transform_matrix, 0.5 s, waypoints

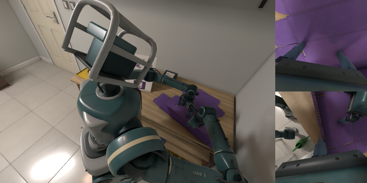R 467 -95 77, 4 25 -97, 94 31 12, 0. L 553 45 15, 3 0 -100, -11 -99 0, 110. Base. Camera -11 -340 776, 29 65 -71, 92 -38 3
right matrix: -0.334 0.942 0.042 0.467 0.916 0.314 0.249 -0.095 0.221 0.122 -0.968 0.077; gripper: 0.000
left matrix: 0.993 -0.113 0.027 0.553 -0.113 -0.994 -0.002 0.045 0.027 -0.001 -1.000 0.015; gripper: 0.110
base: 0.000 0.000 0.000

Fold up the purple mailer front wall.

right matrix: -0.349 0.935 0.066 0.514 0.890 0.309 0.334 -0.081 0.292 0.176 -0.940 0.051
left matrix: 0.993 -0.114 0.005 0.547 -0.114 -0.993 0.002 0.046 0.005 -0.003 -1.000 -0.004
